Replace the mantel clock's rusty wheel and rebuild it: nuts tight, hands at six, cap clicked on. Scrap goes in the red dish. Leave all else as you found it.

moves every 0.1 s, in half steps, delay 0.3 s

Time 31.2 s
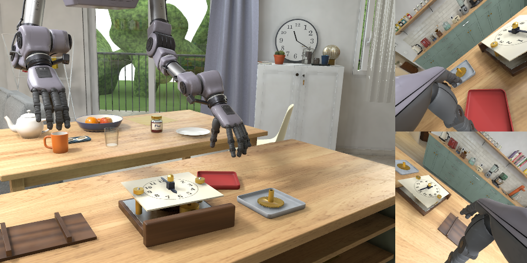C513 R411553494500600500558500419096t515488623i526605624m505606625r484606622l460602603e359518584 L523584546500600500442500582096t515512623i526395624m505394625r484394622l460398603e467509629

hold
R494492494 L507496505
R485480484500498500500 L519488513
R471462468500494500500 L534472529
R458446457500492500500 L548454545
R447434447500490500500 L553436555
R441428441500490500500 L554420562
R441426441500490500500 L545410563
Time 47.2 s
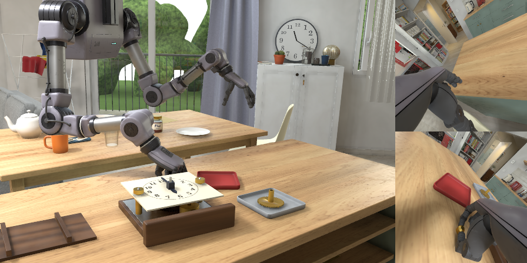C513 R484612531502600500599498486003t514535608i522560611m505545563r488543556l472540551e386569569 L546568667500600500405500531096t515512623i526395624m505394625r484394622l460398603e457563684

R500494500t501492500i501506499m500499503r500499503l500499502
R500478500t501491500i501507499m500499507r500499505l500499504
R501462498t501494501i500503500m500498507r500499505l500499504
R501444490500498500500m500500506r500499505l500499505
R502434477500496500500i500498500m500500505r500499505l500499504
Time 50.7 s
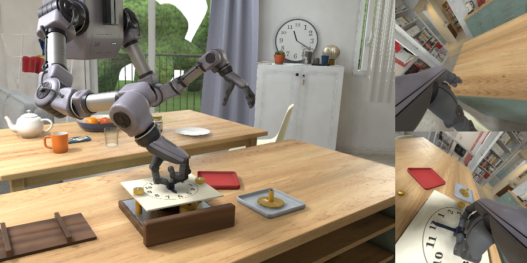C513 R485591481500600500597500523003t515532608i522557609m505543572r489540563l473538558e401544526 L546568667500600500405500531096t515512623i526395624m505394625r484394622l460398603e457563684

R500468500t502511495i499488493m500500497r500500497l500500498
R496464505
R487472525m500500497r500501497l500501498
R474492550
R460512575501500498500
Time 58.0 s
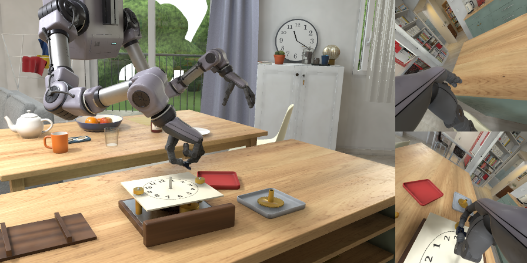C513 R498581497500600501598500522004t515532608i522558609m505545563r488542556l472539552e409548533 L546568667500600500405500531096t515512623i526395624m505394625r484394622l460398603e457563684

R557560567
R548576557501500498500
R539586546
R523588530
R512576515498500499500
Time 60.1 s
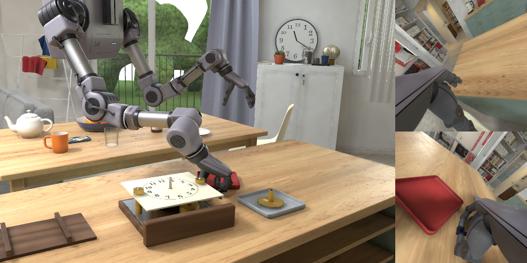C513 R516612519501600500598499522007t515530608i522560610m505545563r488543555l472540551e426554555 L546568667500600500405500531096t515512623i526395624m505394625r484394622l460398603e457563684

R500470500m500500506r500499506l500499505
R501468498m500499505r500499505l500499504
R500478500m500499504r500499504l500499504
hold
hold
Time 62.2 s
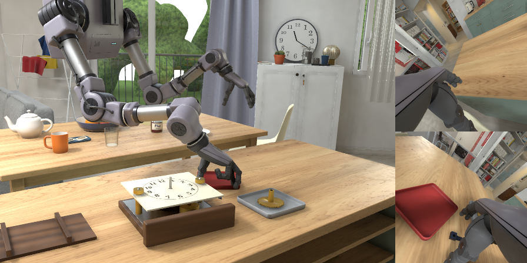C513 R516602519502600500598498522090t516493624i525598625m505598625r489540566l473538560e425555554 L546568667500600500405500531096t515512623i526395624m505394625r484394622l460398603e457563684

R458452462500558500500t500511500i499490500m500489500
R457462459500564500500t500511500i499489500m500489500
R453468458500568500500t500511500i499489500m500489500
R454472456499568502500t500511500i499490500m500495500
R453478458501568503500t500510500i500495500m500495500
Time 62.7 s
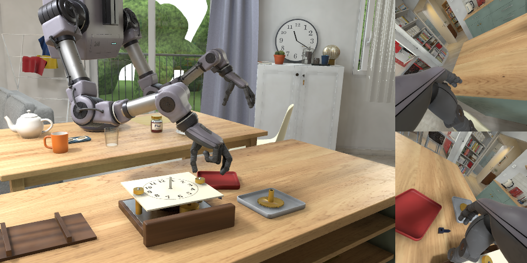C513 R508588511502600500598498480056t515510624i524581626m505580625r489540566l473538560e415559554 L546568667500600500405500531096t515512623i526395624m505394625r484394622l460398603e457563684

R454480456502568501500t500503500i500497500m500496500
R452482455500568500500t500503500
R452484455499568502500t500504499i500496499m500497499
R453486458499568502500t501518496i499490498m500492497r500500497l500500498
R456488457501568503500t500501500i500499500m500499500r500499500l500499500
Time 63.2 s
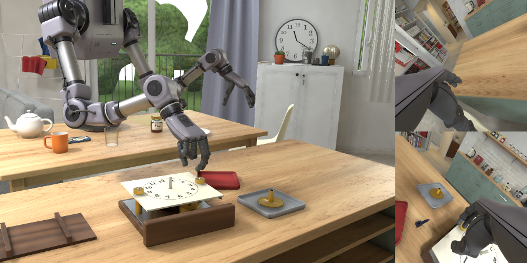C513 R496582500502600500569499428035t515521624i523572626m505571625r489540566l473538560e410561554 L546568667500600500405500531096t515512623i526395624m505394625r484394622l460398603e457563684

R454490456501570503500i500503501m500503501r500500501
R452492455499570502500l500500501
R452494455499570502500
R452496455501568503500i500501500
R454500456502568501500t500499500
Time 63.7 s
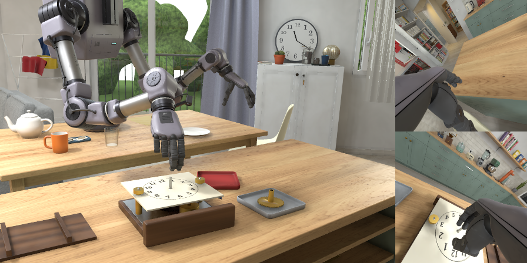C513 R484579489501600499515499401031t515524624i523570625m505570625r489540566l473537559e413559551 L546568667500600500405500531096t515512623i526395624m505394625r484394622l460398603e457563684

R454502456502568501500
R452506455499568502500
R457512459499562502500
R462520465499556502500
R474530478500538500500
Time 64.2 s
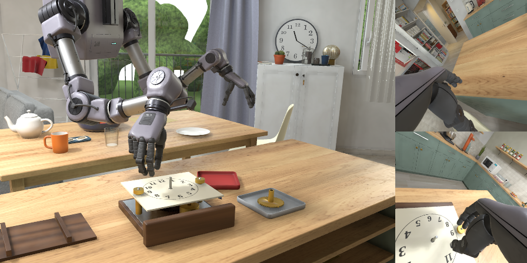C513 R472579477500600500456500410033t515523624i523571625m505571625r489540566l473538560e417553545 L546568667500600500405500531096t515512623i526395624m505394625r484394622l460398603e457563684

R489534490500518500500
R497524497
hold
R500500500500500500500
hold
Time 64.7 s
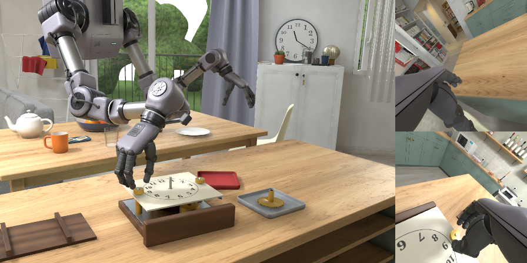C513 R466585472500600500432500427033t515523624i523571625m505571625r489540566l473538560e420550542 L546568667500600500405500531096t515512623i526395624m505394625r484394622l460398603e457563684

R500502500t500501500i500498500m500499500
R500508500t500505500i499494500m500495500
R500516500
R500520500t500504500i499494500m500495500
R500516500t500504500i499494500m500495500
R502508501t500501500i499494500m500495500
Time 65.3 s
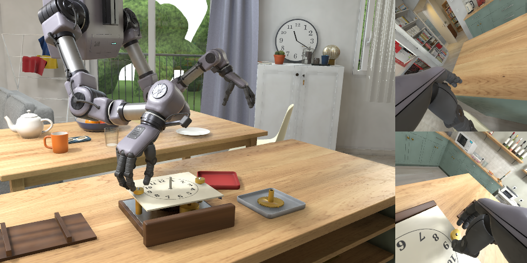C513 R466586472500600500432500427027t515525624i522567626m505568625r489540566l473538560e420550542 L546568667500600500405500531096t515512623i526395624m505394625r484394622l460398603e457563684

R500504500500498500500t500499500i500499499m500495500
Rt500501500i500497499m500499500
R501502503500494500500t501511498i499493498m500497499r500500498l500500499
R501502503500456500500t502518495i499490497m500495497r500500497l500500497
R501502503500414500500m500494497r500500497
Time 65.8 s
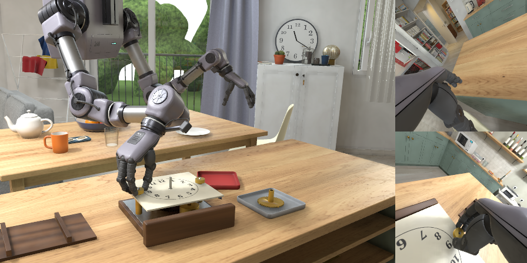C513 R466589472500600500433500426021t515527624i522563626m505562625r489540566l473538560e420551542 L546568667500600500405500531096t515512623i526395624m505394625r484394622l460398603e457563684

R499500502500390500500i499490497m500492497r500500497l500500497
R500500500500384500500t501517495i499489497m500492497r500500497l500500498
R500500500500382500500t501519494i499487496m500491496r500500497l500500498
R497500501501384498500t501521493m500491496r500500497l500500498
R497500501501384498500r500501497l500501498
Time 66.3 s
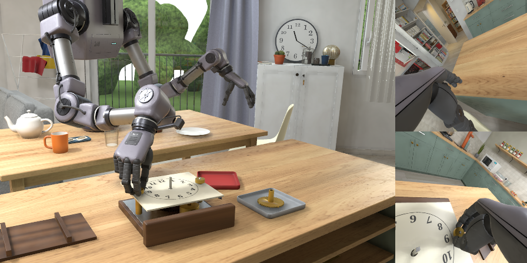C513 R466589472500600500485500401017t516530624i522562626m505562625r489540562l473538556e399557540 L546568667500600500405500531096t515512623i526395624m505394625r484394622l460398603e457563684

R497500501503384499500l500501498
R497500501502390501500r500501498l500501498
R498500499501394498500
R498500499501396498500r500501498l500501499
R496500499502398501500
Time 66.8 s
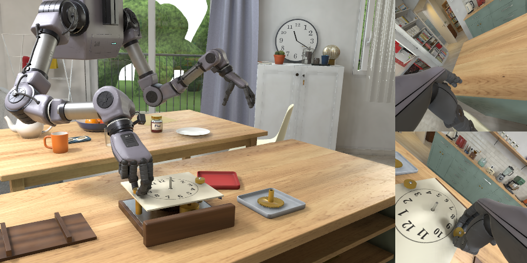C513 R466589473499600500576501435017t515530624i522562626m505562625r488541558l473539553e374544525 L546568667500600500405500531096t515512623i526395624m505394625r484394622l460398603e457563684

R497500497502400501500
R497500497503400499500
R497500497501406498500
R499500497500414500500
R500500500500436500500
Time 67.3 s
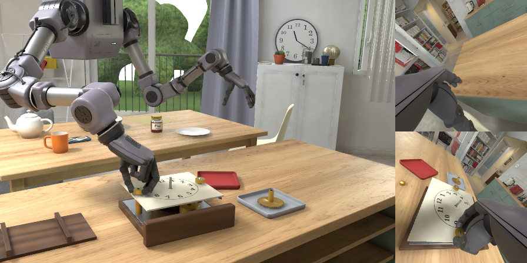C513 R466589473499600500598501520016t515530624i522562626m505562625r488542556l472540552e383535517 L546568667500600500405500531096t515512623i526395624m505394625r484394622l460398603e457563684

R500498500502468501500
hold
hold
R501500498499502502500t501519494i499488496l500501499
R501500498499508502500t500509498i500494499m500496499
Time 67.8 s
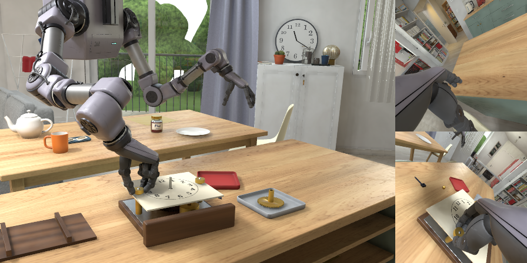C513 R466589473501600500575499566016t515530624i522562626m505562625r488542556l472540552e401533517 L546568667500600500405500531096t515512623i526395624m505394625r484394622l460398603e457563684

R501500498497536501500t500499500i500501500m500501500l500499500
R499500497498564499500l500499501
R498502499500582500500m500501500
R500502500501590498500t500499500i500500499m500501500
R502500501501596498500t500498500i500500499m500502500
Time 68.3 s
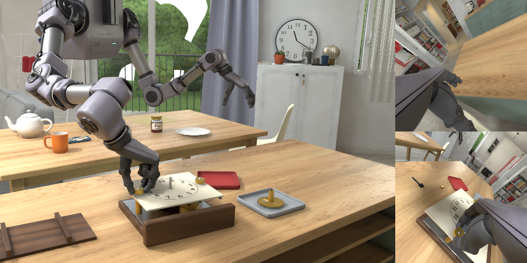C513 R466589472499600499584501554020t515528624i522564626m505563625r488542556l472540551e391535517 L546568667500600500405500531096t515512623i526395624m505394625r484394622l460398603e457563684

R501500503501598498500t500496500i500503500m500504500
R501500503499602497500t500497500i500503500
R502500501498606499500t500499500
R502500501498608499500t500501500i500502500r500499504l500499503
R503500499498610499500r500498506l500499505
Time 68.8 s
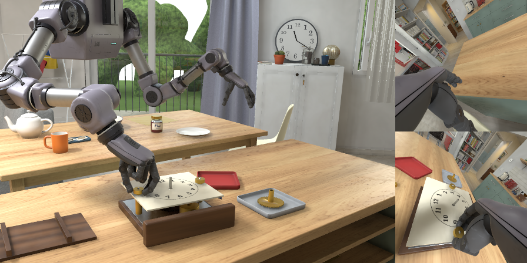C513 R466589472499600501597501475026t515525624i522566626m505567625r488542556l472539552e373539521 L546568667500600500405500531096t515512623i526395624m505394625r484394622l460398603e457563684

R502500501498608499500r500498507
R500500500499608502500r500499505l500499504
R500500500499608502500r500500504l500499503
R502500501499608502500i500499500
R502502501501606503500
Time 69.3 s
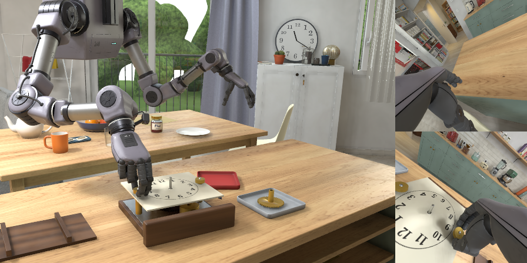C513 R466589472501600500537500407027t515526624i522569626m505568625r489540563l473538556e388554536 L546568667500600500405500531096t515512623i526395624m505394625r484394622l460398603e457563684

R500502500501610503500
R500500500501608503500
R499500502501600504500
R499498502501566504500
hold
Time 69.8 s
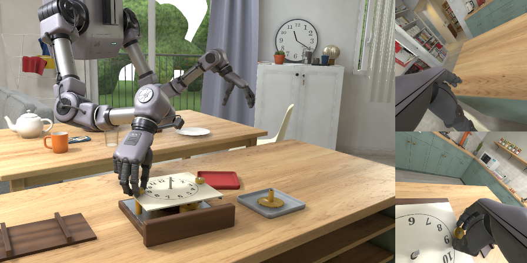C513 R466589472501600500445501416027t515526624i522568626m505568625r489540566l473537559e417552542 L546568667500600500405500531096t515512623i526395624m505394625r484394622l460398603e457563684

hold
R499502502
Rt500501500i500497500m500498500
Rt500505500i499494500m500495500
R500502500500496500500i499494499
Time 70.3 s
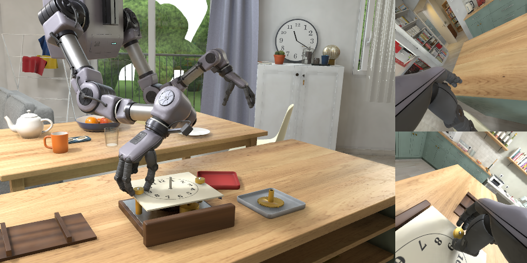C513 R466589472500600500418500443027t515526624i522568626m505568625r489540566l473537559e426546541 L546568667500600500405500531096t515512623i526395624m505394625r484394622l460398603e457563684

Rt500504500i499493499m500495500
R499500502500488500500i500496499m500499499
R499500502501454498500t501512497i499493498m500495498r500500498l500500499
R499502502501418498500t502520493i499489496m500491496r500500497l500500497
R499502502500396500500t502522492i499488496m500489495
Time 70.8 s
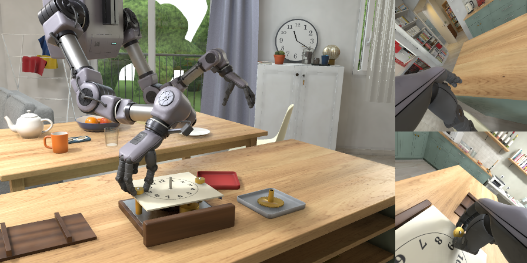C513 R466589472500600500419500441020t515528625i522563626m505563626r489540566l473537559e425547542 L546568667500600500405500531096t515512623i526395624m505394625r484394622l460398603e457563684

R499500502500392500500t501522492i499488496m500489495r500500497l500500498
R497500501500390500500m500489496r500500497l500500498
R497500501500390500500l500500498
R497500501500390500500r500501497l500500498
R497500501501390498500
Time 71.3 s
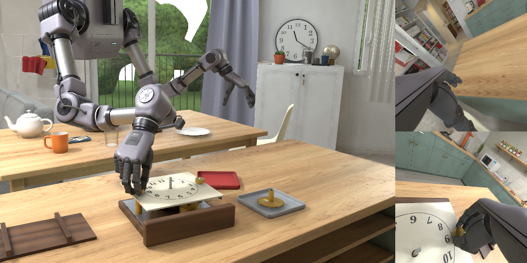C513 R466589472500600500483500402016t516531624i522562625m505563625r489540562l473537556e400556541 L546568667500600500405500531096t515512623i526395624m505394625r484394622l460398603e457563684

R497500501501390498500r500501497l500501498
R496500499501390498500
R496500499503392499500
R496500499503394499500t500521492r500501499l500501499
R497502497502398501500
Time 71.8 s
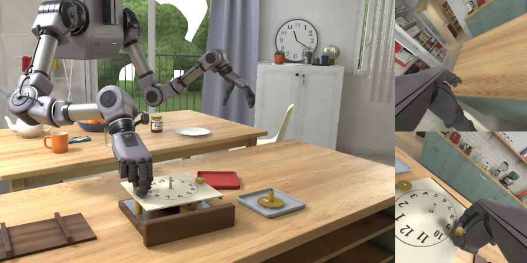C513 R466589473499600499571500430016t516531624i522562625m505563625r488542557l473538553e375545526 L546568667500600500405500531096t515512623i526395624m505394625r484394622l460398603e457563684

R497500497500402500500
R497500497501404498500t500521493l500501499
R499500497503408499500
R499500496502414501500
R499500497502422501500
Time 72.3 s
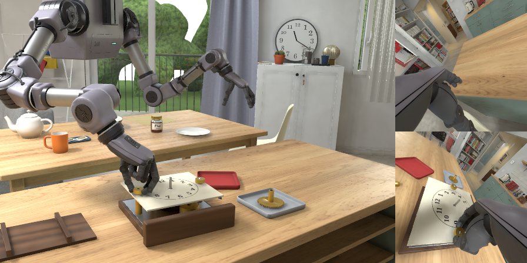C513 R466589473499600499599501513016t516531624i522561625m505563625r488543556l472539552e380535517 L546568667500600500405500531096t515512623i526395624m505394625r484394622l460398603e457563684

R501500498500448500500
R501500498500476500500
hold
R501500498501500503500
hold
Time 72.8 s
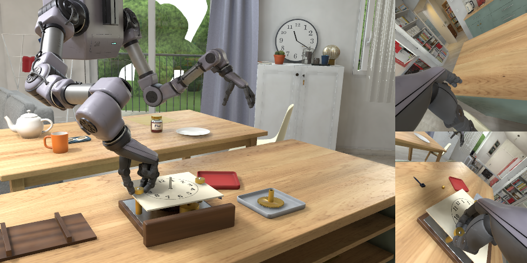C513 R466589473501600500574500567016t516531624i522561625m505563625r488543556l472540551e401533517 L546568667500600500405500531096t515512623i526395624m505394625r484394622l460398603e457563684

hold
R501500498500504500500t499517494i499491497m500491496
R501500498500510500500t500507498i500497499m500497499
R501500498500536500500t500499500i500501500m500501500
R501500498500564500500
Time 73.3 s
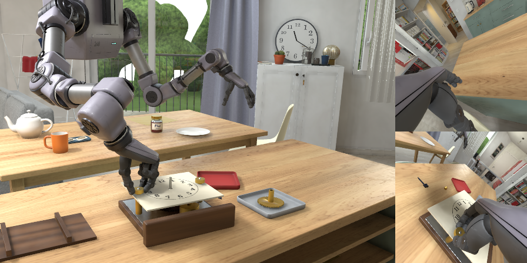C513 R466589473500600500573500568016t515531624i522561625m505563625r488543556l472540551e402533517 L546568667500600500405500531096t515512623i526395624m505394625r484394622l460398603e457563684

R499502497500584500500i500501500m500501500
R501502498500590500500t500499500
R500500500500596500500t500498500i500502500m500502500
R502500501501600498500t500496500i500502500m500503500
R502500501499602497500
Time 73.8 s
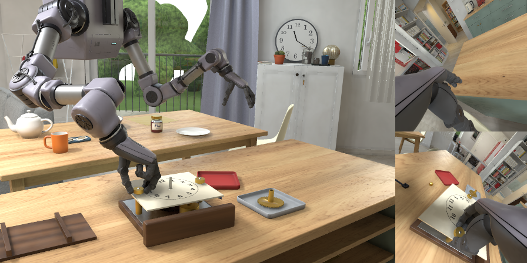C513 R466589473499600500596501528021t515529624i522564626m505565625r488543556l472540551e381535517 L546568667500600500405500531096t515512623i526395624m505394625r484394622l460398603e457563684

R504500501499604497500t500499500
R502500501499606497500i500502500r500499502l500499502
R501500498498606499500r500499505l500499504
R501500498497608501500r500499505l500499504
R503500499499610502500r500499506l500499505
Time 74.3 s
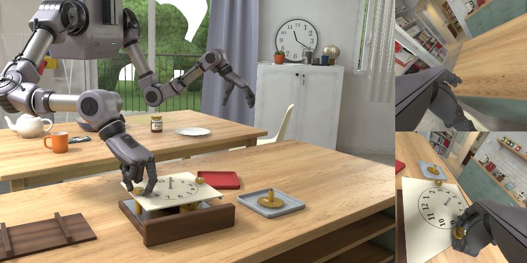C513 R466589473500600501583501444027t515525624i522567626m505568625r488543556l472540551e374545526 L546568667500600500405500531096t515512623i526395624m505394625r484394622l460398603e457563684

R503500499500612500500r500499505l500499504
R503500499499610502500r500499504l500499504
R501500498499610502500
R502500501499608502500
R500500500499608502500
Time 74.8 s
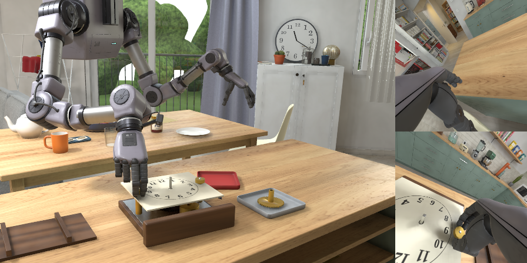C513 R466589472501600501502501400027t515526624i522568626m505568625r489540565l473538558e399556540 L546568667500600500405500531096t515512623i526395624m505394625r484394622l460398603e457563684

R500498500501604503500
R499498502501572504500
hold
hold
hold
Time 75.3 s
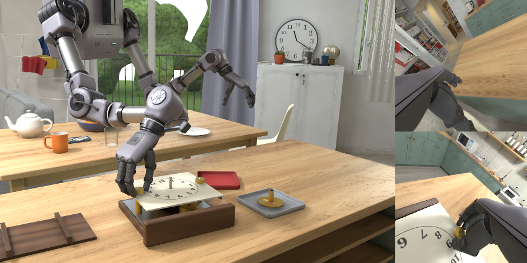C513 R466589472501600500422501438027t515526624i522568626m505568625r489540566l473538560e425547541 L546568667500600500405500531096t515512623i526395624m505394625r484394622l460398603e457563684

Rt500501500i500497500m500498500
R503498499501498498500t500504500i499494500m500495500
R500500500501496498500i499494500m500495500
R498500499500488500500t500504500i499493500m500495500
R500502500500454500500t500499500i500498499m500494499
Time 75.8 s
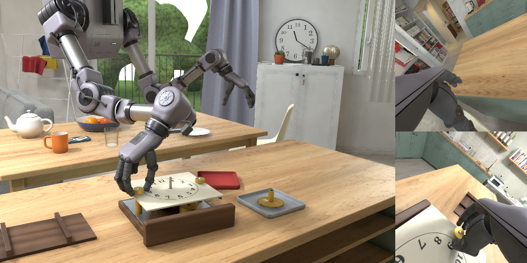C513 R466589472500600500418500443026t515526624i522567626m505567625r489540566l473538560e426547542 L546568667500600500405500531096t515512623i526395624m505394625r484394622l460398603e457563684

R500502500500418500500t500504499i500496499m500498499
R499502502500398500500t501513496i499493497m500495497r500500498l500500498
R501500503500392500500t501522493i499489496m500492496r500500497
R502500501500392500500t502523492i499487495m500492496l500500497
R500498500501390498500t502518494i499488496m500493497r500500497
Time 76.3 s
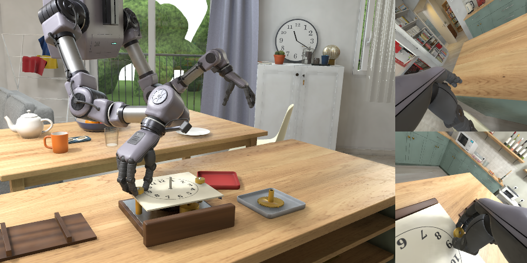C513 R466589472500600500447500415019t516528624i522563626m505561625r489540566l473538559e412554543 L546568667500600500405500531096t515512623i526395624m505394625r484394622l460398603e457563684

R500498500501390498500t502520493i499487496m500492497r500500497l500500498
R499498502501390498500t502521493l500500498
R499498502501392498500r500500497l500500498
R500500500503394499500i499486495l500500498
R500500500503396499500
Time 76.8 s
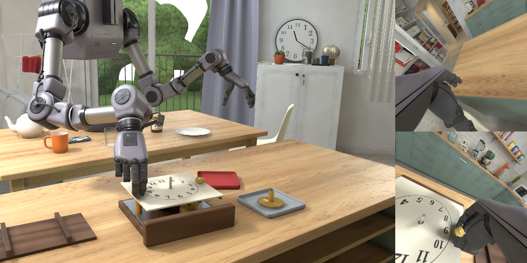C513 R466589472499600500540500408017t515530624i522563625m505561625r489540561l473538556e382552533 L546568667500600500405500531096t515512623i526395624m505394625r484394622l460398603e457563684

R500500500503398499500t503520493m500491496r500501498l500501498
R498500499503400499500
R498500499502402501500
R497500501500404500500t503521493r500501499l500501499
R499498502500408500500
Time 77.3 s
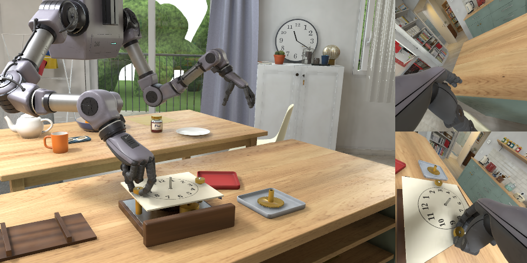C513 R466589472499600500597501477017t515530624i522563625m505561625r488541558l473538553e374536519 L546568667500600500405500531096t515512623i526395624m505394625r484394622l460398603e457563684

R500498500502414501500
R499500502502422501500
R499498502500446500500t502518494i499487496m500493497r500501499l500501499
R499498502500476500500t503520494i499486496
Rt503521493m500492497
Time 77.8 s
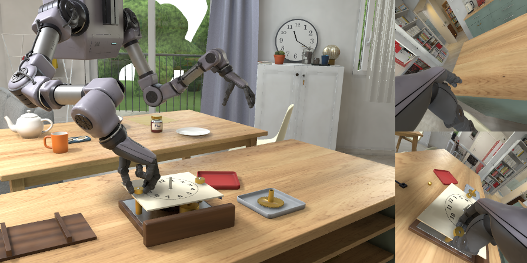C513 R466589472500600500584500554016t515530624i522563625m505561625r488542556l472539552e397534517 L546568667500600500405500531096t515512623i526395624m505394625r484394622l460398603e457563684

hold
Rt502518494i499489496m500494497
R497500501499504502500t501507498i500496499m500498499
R497500501499508502500t500499500i500501500m500501500
R498500499499534502500
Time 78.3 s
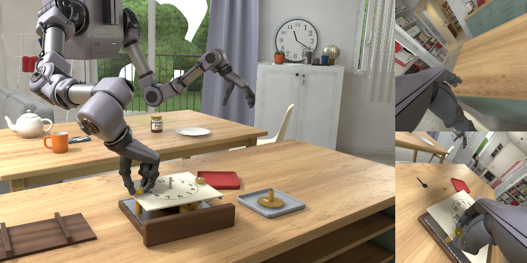C513 R466589472500600500574499568017t515529624i522562626m505561625r488543555l472540551e402533517 L546568667500600500405500531096t515512623i526395624m505394625r484394622l460398603e457563684

R498500499498562499500i500501500m500501500
R497502501498582499500t501500500i500501500m500501500
R497502501500590500500t501498500i500503500m500502500
R500502500500598500500t500497500i500504500m500503499
R502500501499600497500t500498500
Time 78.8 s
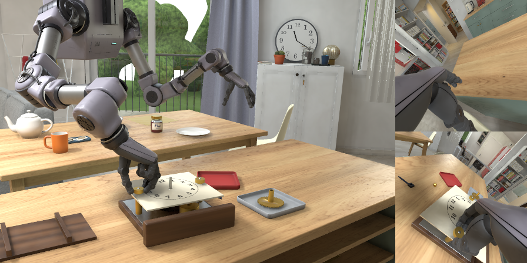C513 R466589472499600500593501537022t515528624i522565626m505564625r488543555l472540551e387535517 L546568667500600500405500531096t515512623i526395624m505394625r484394622l460398603e457563685

R503498503499602497500i500502499m500501499
R505498504499602497500
R505498504497604497500i500501500r500499503l500499502
R504500501497608497500m500501501r500499505l501498505
R504498501496608499500i500499500r500499505l501498506
